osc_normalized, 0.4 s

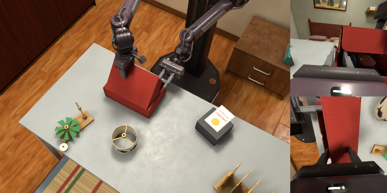R 544 -61 164, 0 0 -100, 100 5 0, 60. L 500 88 119, 100 3 -6, 3 -100 0, 30. Base. Camera 1103 429 1205, -41 -29 -87, -55 83 -2

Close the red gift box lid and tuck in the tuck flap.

[-0.027, -0.003, -0.028, 0.000, -0.088, 0.001, -0.08, -0.361, 0.085, 0.014, 0.152, -0.023, -0.079, 0.45, 0.000, 0.000, 0.000]
